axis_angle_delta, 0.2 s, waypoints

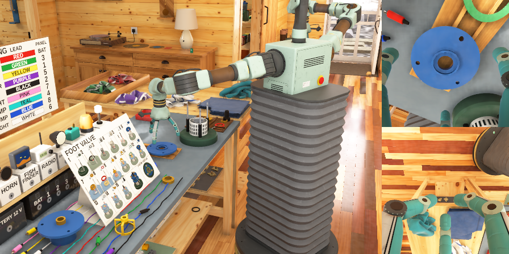R 372 -499 1171, 0 0 -100, 0 100 0, 30, tips 0 -23 146, 20 12 147, -20 12 147. L 381 530 872, -1 0 -100, 100 5 -1, 142, tips 0 82 147, 70 -41 146, -70 -41 146. Base. Camera -1099 1510 1601, 73 -58 -36, -62 -78 -1

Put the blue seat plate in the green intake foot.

right position: 0.0 -0.1 0.0; gripper: 2.9; thumb: 0.0 0.0 0.0; index: -0.1 -0.1 0.1; middle: 0.0 -0.1 0.1
left position: -0.1 0.0 -2.9; rotation: 0.45 -0.79 0.41 0.2; thumb: 0.0 0.0 0.0; index: 0.0 0.0 0.0; middle: 0.0 0.0 0.0
base: 0.0 0.0 0.0
